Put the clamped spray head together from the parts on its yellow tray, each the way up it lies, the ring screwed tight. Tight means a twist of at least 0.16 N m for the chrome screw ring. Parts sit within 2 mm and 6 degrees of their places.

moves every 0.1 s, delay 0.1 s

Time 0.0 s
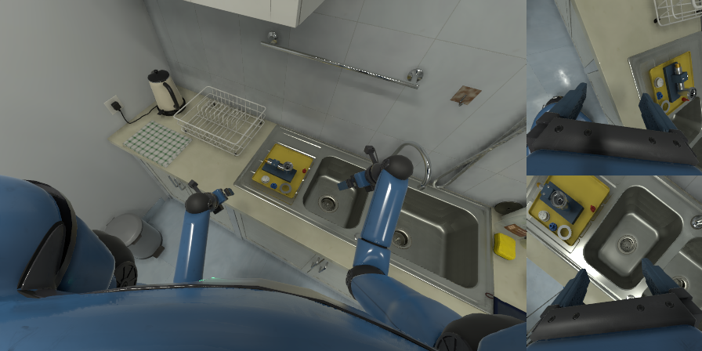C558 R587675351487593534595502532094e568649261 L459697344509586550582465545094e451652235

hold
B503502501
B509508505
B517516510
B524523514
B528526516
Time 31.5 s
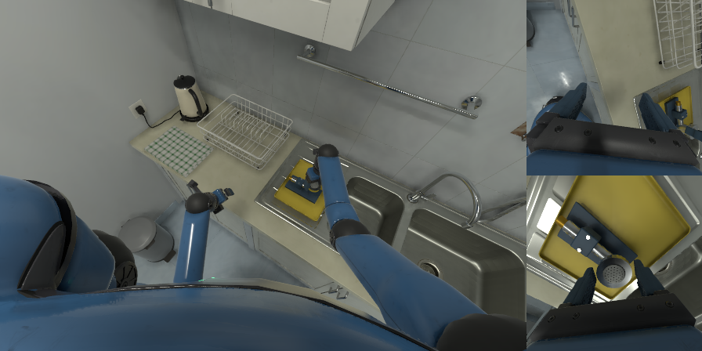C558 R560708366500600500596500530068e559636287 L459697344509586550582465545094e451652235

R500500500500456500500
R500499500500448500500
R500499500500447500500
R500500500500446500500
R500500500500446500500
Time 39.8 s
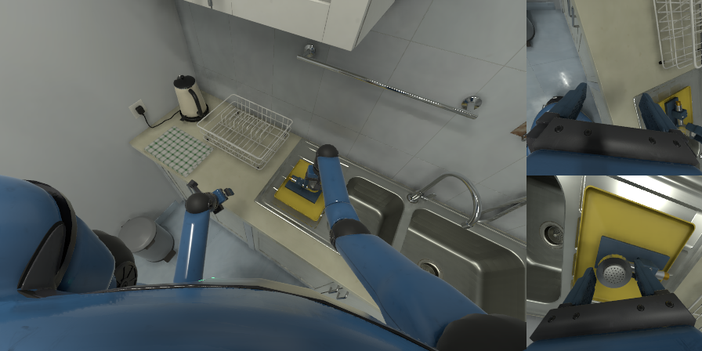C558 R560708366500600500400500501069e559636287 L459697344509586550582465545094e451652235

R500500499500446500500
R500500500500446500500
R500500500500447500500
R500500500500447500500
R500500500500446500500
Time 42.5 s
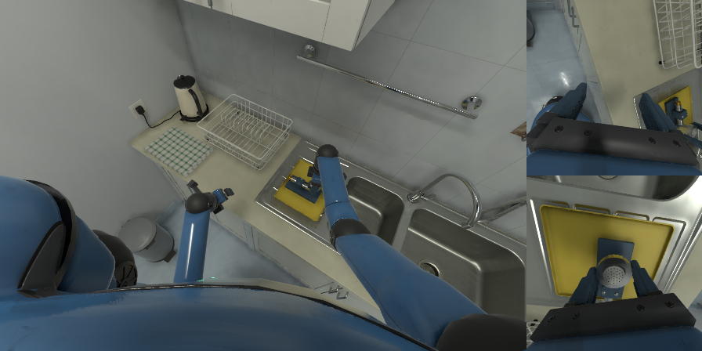C558 R560708366500600500464500407058e559636287 L459697344509586550582465545094e451652235

R500499500500550499500
R500499500500550500500
R500499500501550500500
R500499500501551500500
R500499500500551500500
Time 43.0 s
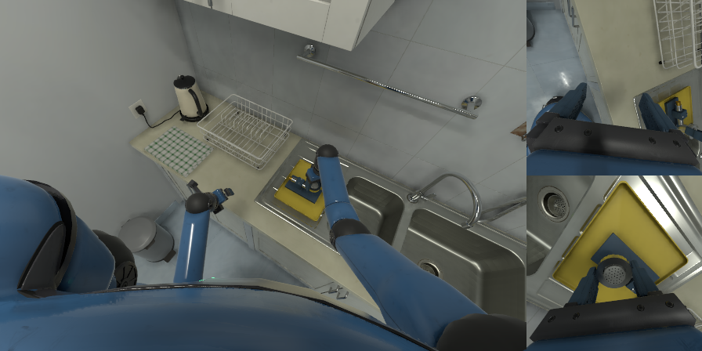C558 R560709366500600500401500487058e559636287 L459697344509586550582465545094e451652235

R500499500500550500500
R500499500500550500500
R500499500500550500500
R500499500500551500500
R500499500500551500500
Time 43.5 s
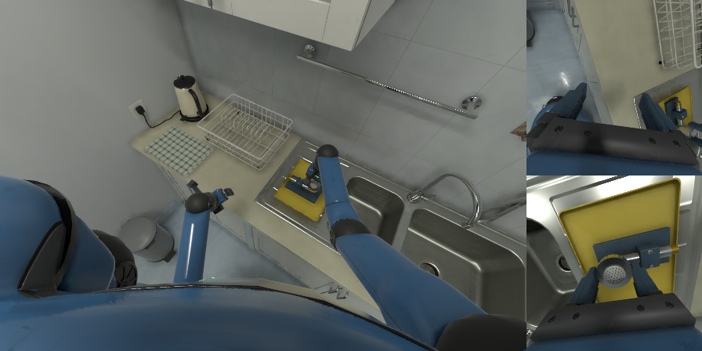C558 R560709366500600500426500568058e559636287 L459697344509586550582465545094e451652235

R500499500500550500500
R500499500500550500500
R500499500500550499500
R500499500500550499500
R500499500500551500500
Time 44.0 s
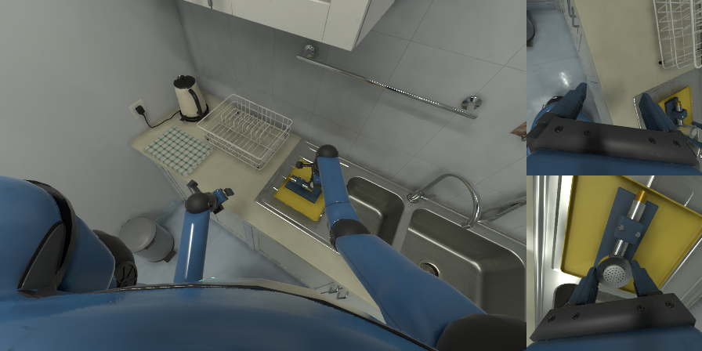C558 R560709366500600500514500599058e559636287 L459697344509586550582465545094e451652235

R500499500500551500500
R500499500500550500500
R500500500500550500500
R500499500500547500514
R500499500500529500511
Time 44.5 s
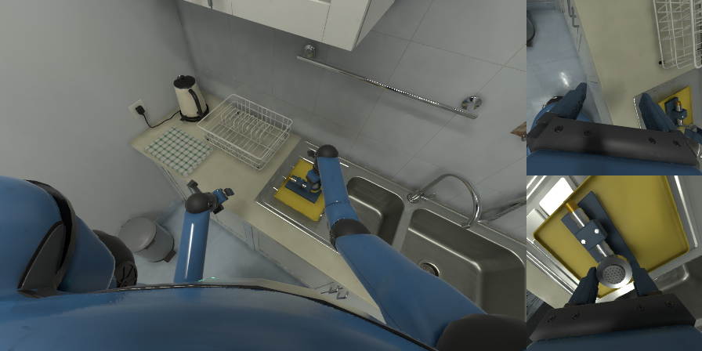C558 R560709366500600500593500537058e559636287 L459697344509586550582465545094e451652235

hold
R500499500500501500500
R500500499500496500500
R500500499500477500500
R500500499500457500500
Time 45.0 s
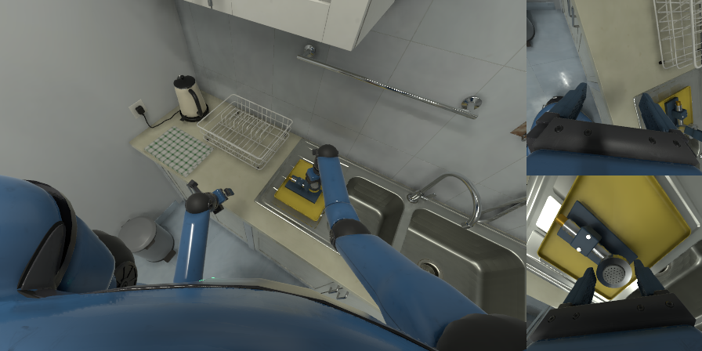C558 R560708366500600500590500543069e559636287 L459697344509586550582465545094e451652235

R500500500500448500500
R500500500500446500500
R500500500500446500500
R500500499500446500500
R500500499500447500500
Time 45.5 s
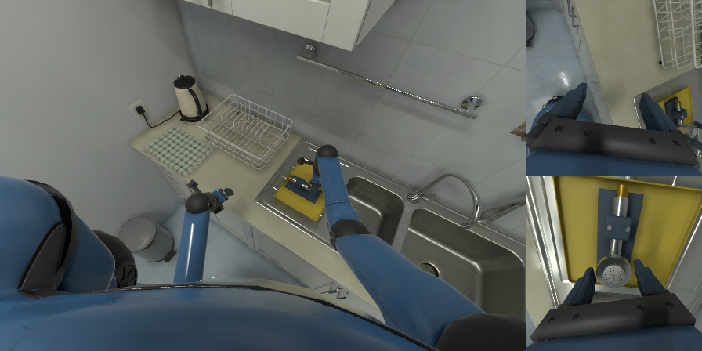C558 R560709366500600500510500600069e559637287 L459697344509586550582465545094e451652235

R500500500500447500500
R500500500500447500500
R500499500499446500500
R500499500499446500500
R500500500500447500500
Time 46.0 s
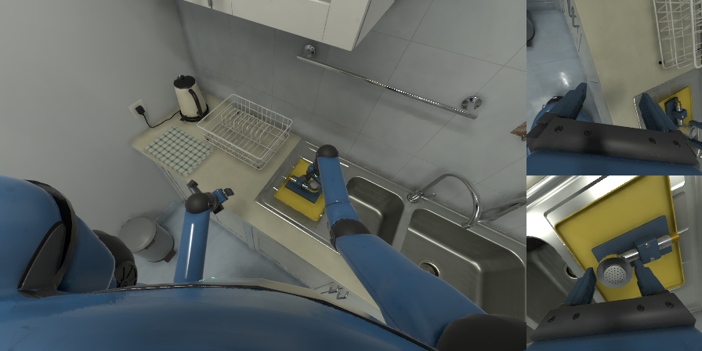C558 R560709366500600500426500567069e559636287 L459697344509586550582465545094e451652235

R500500499500447500500
R500499500500446500500
R500499500500446500500
R500500500500447500500
R500500500500447500500
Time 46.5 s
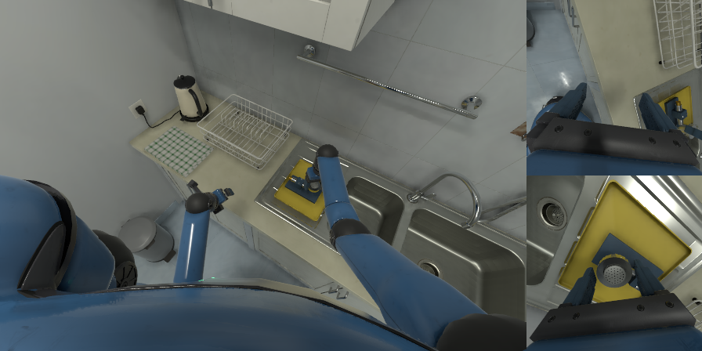C558 R560709366500600500404500471069e559636287 L459697344509586550582465545094e451652235

R500500500500446500500
R500500500500446500500
R500500499500447500500
R500499500500447500500
R500499500500446500500
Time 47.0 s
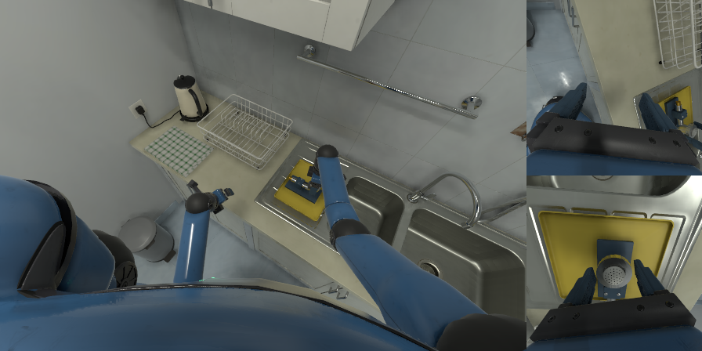C558 R560709366500600500486500401069e559636287 L459697344509586550582465545094e451652235

R500500500500446500500
R500500500500447500500
R500500500500447500500
R500499500500449500485
R500500500500466500500
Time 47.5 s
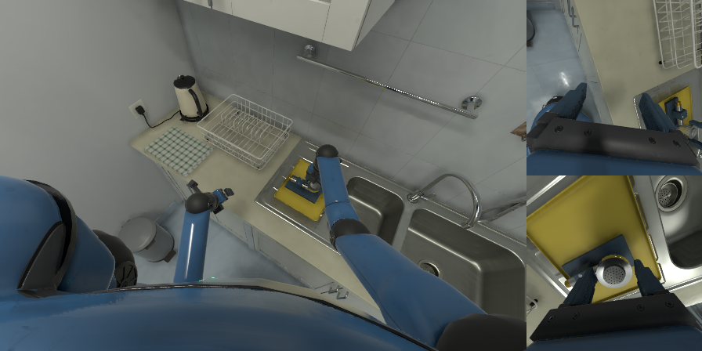C558 R560709366500600500577500436069e559636287 L459697344509586550582465545094e451652235

R500500500500484500500
hold
R500499500501499500500
hold
R500499499500500500500
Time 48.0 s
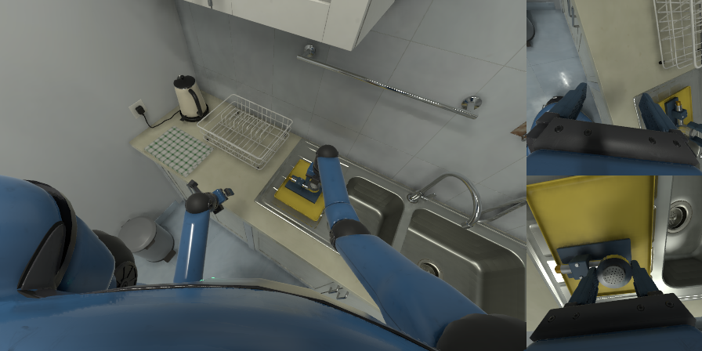C558 R560709366500600500586500448057e559636287 L459697344509586550582465545094e451652235

R500499499500500500495
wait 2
R500500499500522500500
R500500499500544500500
R500500500500550500500
R500500500500550500500
